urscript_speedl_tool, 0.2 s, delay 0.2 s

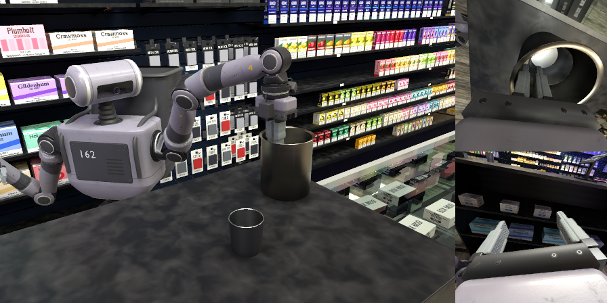R -823 477 1039, 58 7 -81, -75 -33 -57, 94. L 115 306 829, 2 100 -2, 68 -3 -73, 12. Camera 1626, -1 36 93, 100 3 0

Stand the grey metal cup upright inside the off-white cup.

speedl(in_tool([0.000, 0.000, 0.000, 0.00, 0.00, 0.00]), a=5) # right
rq_move(0) # right
speedl(in_tool([-0.048, 0.055, -0.103, -0.67, -0.05, 0.08]), a=5) # left
rq_move(173) # left
